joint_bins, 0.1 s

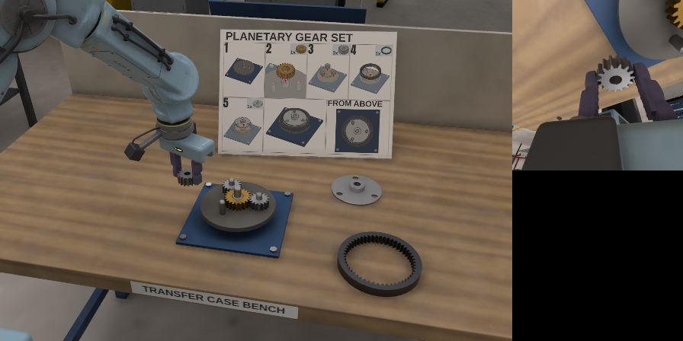R joints 36 35 11 99 -23 54 -14, 521 -247 101, 1 0 -100, -37 -93 0, 38. Torso joints 524. Base. Camera -240 -557 644, 81 17 -56, 20 -98 0

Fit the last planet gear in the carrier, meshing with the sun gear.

135 129 126 125 130 130 125 105 128 128 128 128
